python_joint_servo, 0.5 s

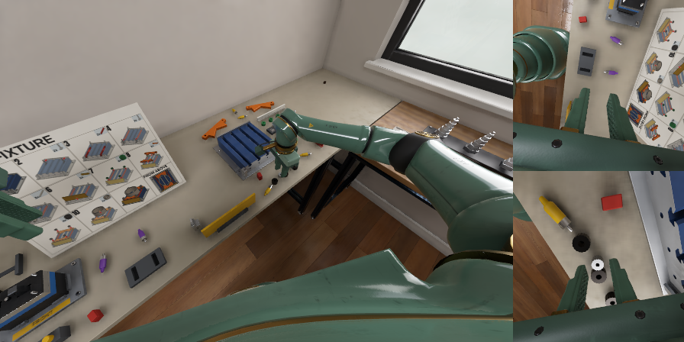R joints 66 38 -76 93 -146 105 -84, 483 -205 41, 0 -1 -100, 97 24 0, 30. L joints 92 73 -62 137 160 -138 52, 305 297 297, 0 1 -100, 92 40 0, 25. Torso joints 374. Base. Camera 126 -19 552, 59 -15 -80, -25 -97 0
right.servo_j([1.152, 0.668, -1.330, 1.618, -2.555, 1.824, -1.471])
right.gripper.move(0.030)
left.servo_j([1.599, 1.277, -1.077, 2.385, 2.794, -2.408, 0.911])
left.gripper.move(0.025)
torso.move(0.374)
base.move(0.000, 0.000, 0.000)

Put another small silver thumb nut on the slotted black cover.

right.servo_j([1.132, 0.667, -1.327, 1.608, -2.558, 1.800, -1.463])
left.servo_j([1.609, 1.275, -1.086, 2.388, 2.792, -2.394, 0.909])
torso.move(0.373)
